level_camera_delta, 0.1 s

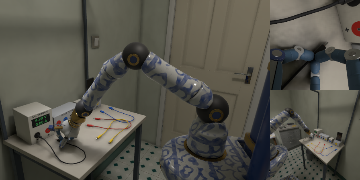R -329 557 797, -52 83 22, -2 -27 96, 4, tips 0 -11 132, 8 5 130, -9 6 133. Base. Camera 564, 2 33 94, 100 -5 0

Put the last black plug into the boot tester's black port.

R501485503500500501496t500504497i499500500m505496495 B500500500
